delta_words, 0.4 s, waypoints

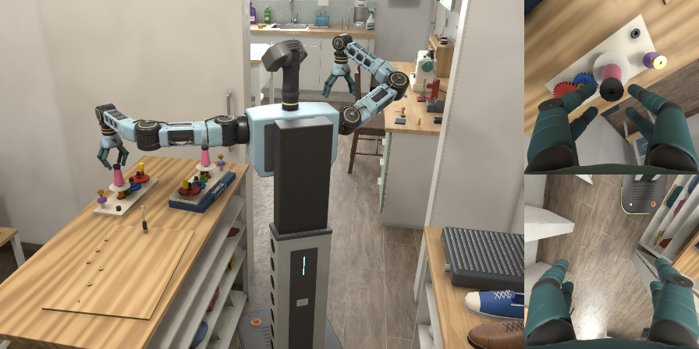R 342 582 2052, 0 100 0, -97 0 -23, 112, tips 19 -66 131, 19 66 131, -19 66 131, -19 -66 131. L -619 803 1781, 0 100 0, -74 0 -68, 42, tips 19 29 131, 19 -29 131, -19 -28 131, -19 28 131. Base. Camera 979, 0 43 90, 100 1 0

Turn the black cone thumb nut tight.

L left 6 near 18 ccw 62 open 1t500500500i500500500m500500500r500500500
